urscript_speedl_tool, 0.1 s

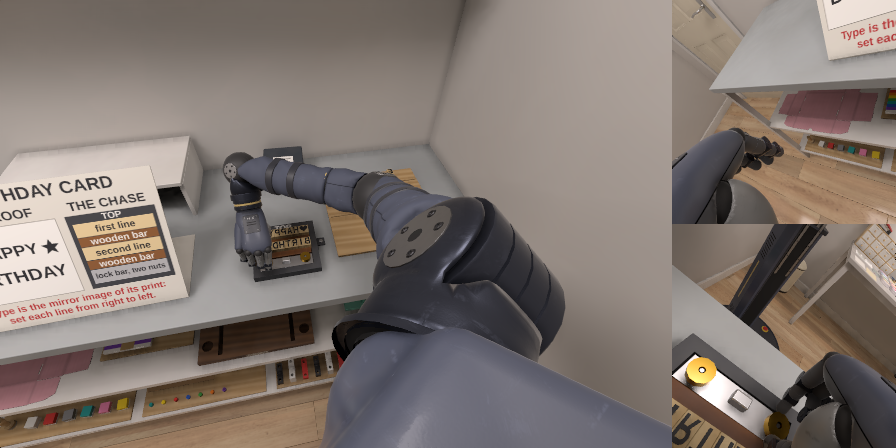R -163 620 437, 0 100 0, 24 0 -97, 11, tips 15 28 124, 15 65 125, 7 43 74, -10 40 66, -21 39 59. L -600 556 1, 0 100 0, 87 0 -49, 96, tips 15 12 123, 21 -106 124, 4 -106 125, -13 -107 122, -28 -104 102. Base. Head -60 48. Camera 656, 0 75 67, 100 0 0

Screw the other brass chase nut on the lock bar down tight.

speedl(in_tool([0.000, 0.000, 0.000, 0.00, -0.01, 0.83]), a=5) # right
rq_move(255) # right
set_thumb([0.000, 0.000, 0.000]) # right
set_index([0.000, 0.000, 0.000]) # right
set_middle([0.000, 0.000, 0.000]) # right
set_ring([0.000, 0.000, 0.000]) # right
set_little([0.000, 0.000, 0.000]) # right
speedl(in_tool([0.000, 0.000, 0.000, 0.00, 0.00, 0.00]), a=5) # left
rq_move(0) # left
set_thumb([0.000, 0.000, 0.000]) # left
set_index([0.000, 0.000, 0.000]) # left
set_middle([0.000, 0.000, 0.000]) # left
set_ring([0.000, 0.000, 0.000]) # left
set_little([0.000, 0.000, 0.000]) # left
set_base([0.000, 0.000, 0.00])
set_head([0.00, 0.00])
